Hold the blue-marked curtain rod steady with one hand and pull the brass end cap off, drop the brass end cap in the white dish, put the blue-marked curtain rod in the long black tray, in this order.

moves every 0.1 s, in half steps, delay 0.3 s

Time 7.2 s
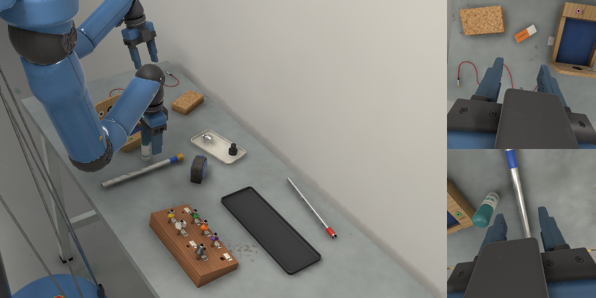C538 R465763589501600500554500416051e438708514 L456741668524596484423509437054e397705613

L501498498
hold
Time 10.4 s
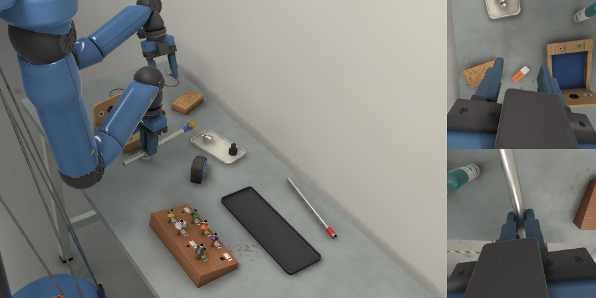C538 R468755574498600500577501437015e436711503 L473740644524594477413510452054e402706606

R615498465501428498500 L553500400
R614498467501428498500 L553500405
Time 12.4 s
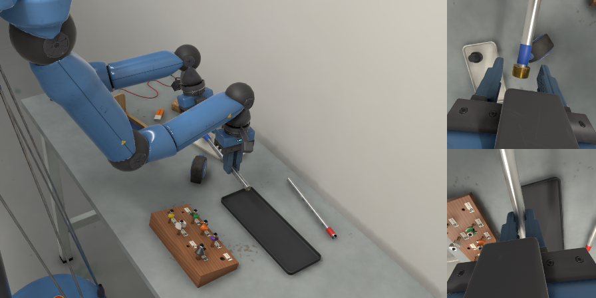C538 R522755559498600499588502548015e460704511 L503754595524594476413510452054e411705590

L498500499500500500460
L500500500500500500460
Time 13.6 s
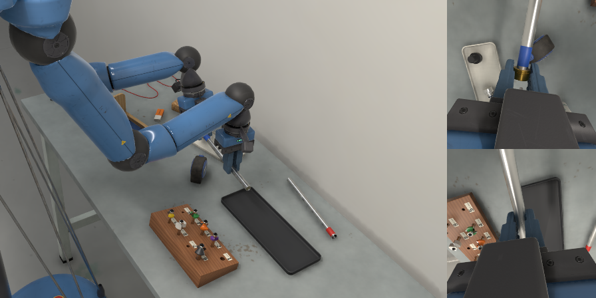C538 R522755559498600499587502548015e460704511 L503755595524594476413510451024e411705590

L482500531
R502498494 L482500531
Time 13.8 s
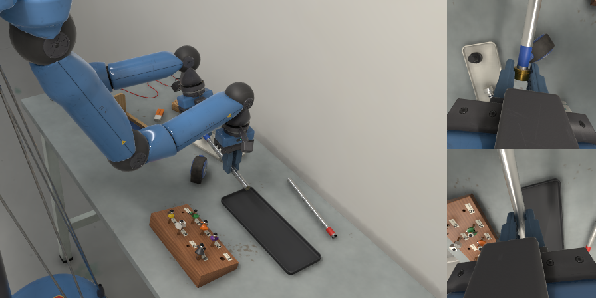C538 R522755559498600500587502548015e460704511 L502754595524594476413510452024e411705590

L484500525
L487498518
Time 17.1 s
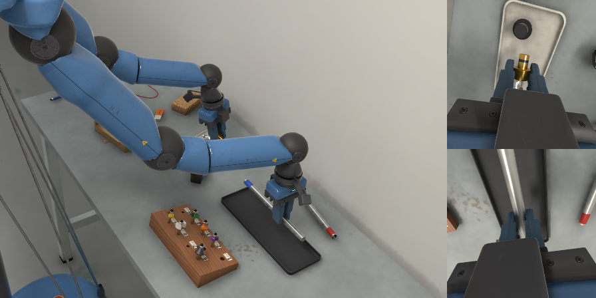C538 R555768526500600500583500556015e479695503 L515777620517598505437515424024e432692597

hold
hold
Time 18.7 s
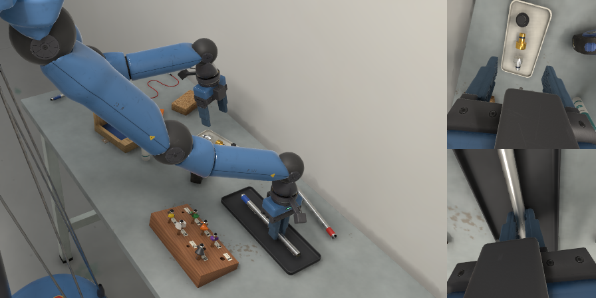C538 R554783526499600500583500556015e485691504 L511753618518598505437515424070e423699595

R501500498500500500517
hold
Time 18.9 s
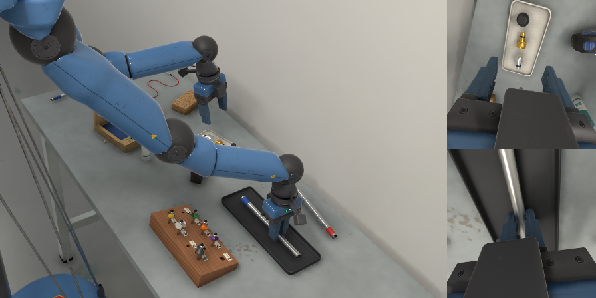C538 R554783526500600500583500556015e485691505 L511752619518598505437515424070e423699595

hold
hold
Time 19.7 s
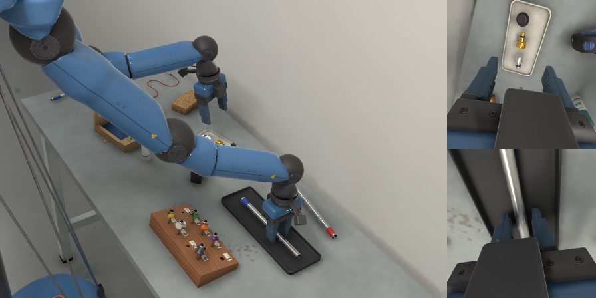C538 R554783526500600500583500556032e485691505 L511752618518598505437515424070e423699595

R500416500
R498402499
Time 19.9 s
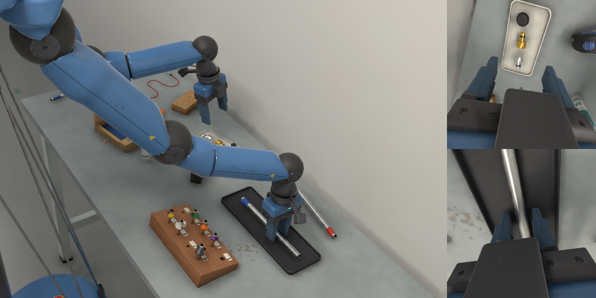C538 R554781526500600500583500556032e484692504 L511752618518598505437515424070e423699595

R498402499
R500424500
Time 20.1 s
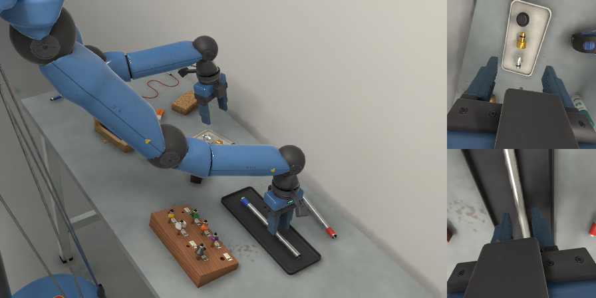C538 R554774526500600500583500556039e481694503 L511752619518598505437515424070e423699595

R500452500
R500476500
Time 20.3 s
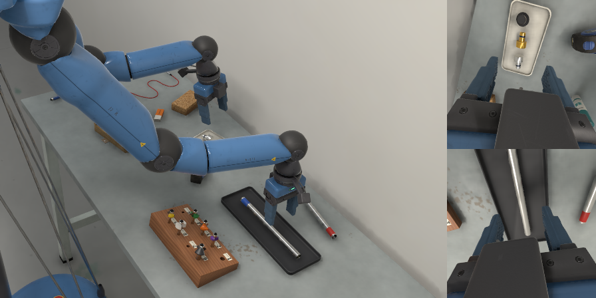C538 R554763526500600500583499556068e478696503 L511752618518598505437515424070e423699595

R500492500
R500498500
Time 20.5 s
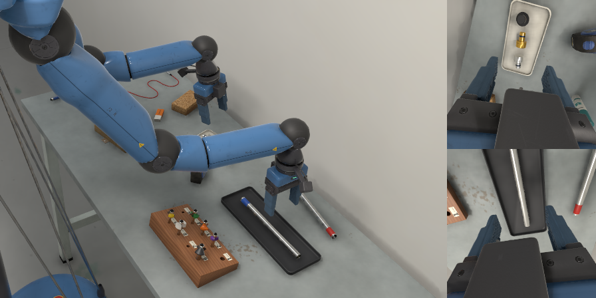C538 R554755526500600500583500556070e478697502 L510752618518598505437515424070e423699595

hold
hold
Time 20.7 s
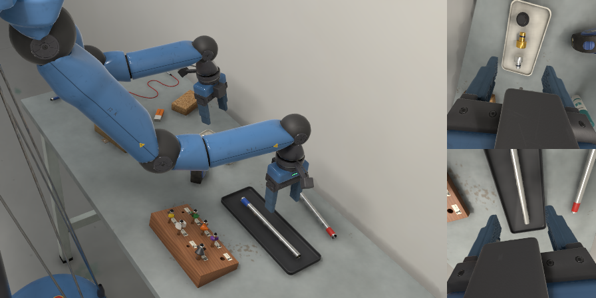C538 R554754526500600500583500556070e478697502 L511752619518598505437515424070e423699595

hold
hold
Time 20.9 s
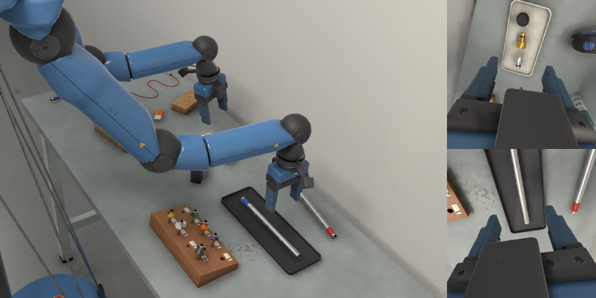C538 R554753526500600500583500556070e478697502 L511752618518598505437515424070e423699595

hold
hold
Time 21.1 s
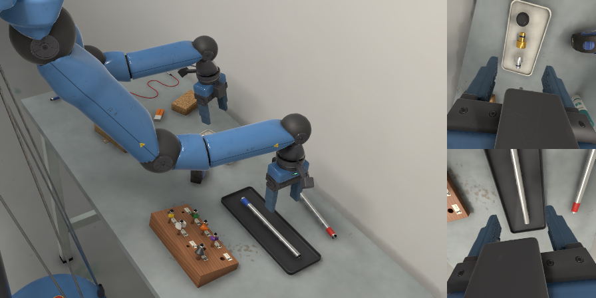C538 R554753526500600500583500556070e478697502 L511752618518598505437515424070e423699595

hold
hold
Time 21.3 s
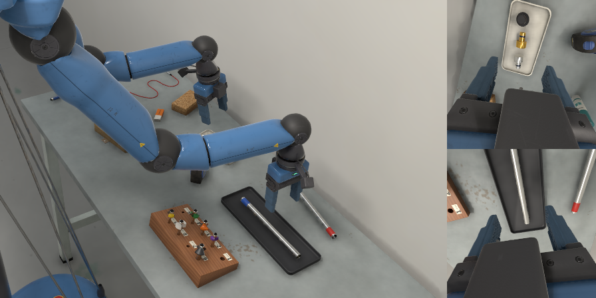C538 R554753526500600500583500556070e478697502 L511752618518598505437515424070e423699595

hold
hold
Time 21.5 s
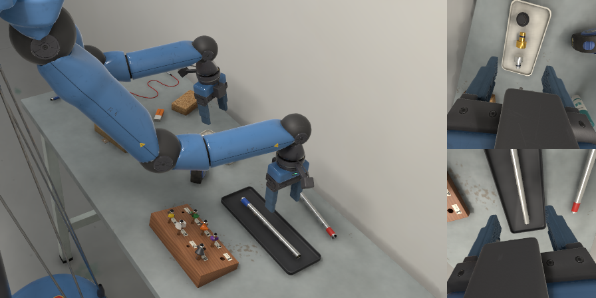C538 R554753526500600500583500556070e478697502 L511752618518598505437515424070e423699595

done
